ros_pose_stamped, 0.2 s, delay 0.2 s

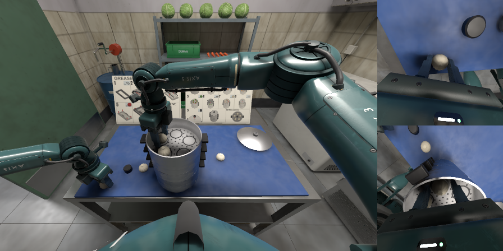R 428 96 207, 0 0 -100, 96 -29 0, 51. L 353 332 29, 1 0 -100, -33 -94 0, 38. Base. Head 0 40. Camera 114 0 526, 77 0 -64, 0 -100 0
right_pose: {position: {x: 0.4282, y: 0.0964, z: 0.2075}, orientation: {x: -0.804, y: -0.595, z: -0.001, w: 0.000}}
right_gripper: {position: 0.0510}
left_pose: {position: {x: 0.3534, y: 0.3325, z: 0.0291}, orientation: {x: -0.986, y: 0.166, z: -0.003, w: 0.002}}
left_gripper: {position: 0.0377}
base: {forward: 0.0000, left: 0.0000, turn_left: 0.000}
head: {pan: -0.001, tilt: 0.698}

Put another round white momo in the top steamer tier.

right_pose: {position: {x: 0.4282, y: 0.0954, z: 0.2183}, orientation: {x: -0.804, y: -0.595, z: -0.001, w: 0.000}}
right_gripper: {position: 0.0518}
left_pose: {position: {x: 0.3534, y: 0.3326, z: 0.0421}, orientation: {x: -0.986, y: 0.166, z: -0.003, w: 0.001}}
left_gripper: {position: 0.0329}
base: {forward: 0.0000, left: -0.0001, turn_left: 0.000}
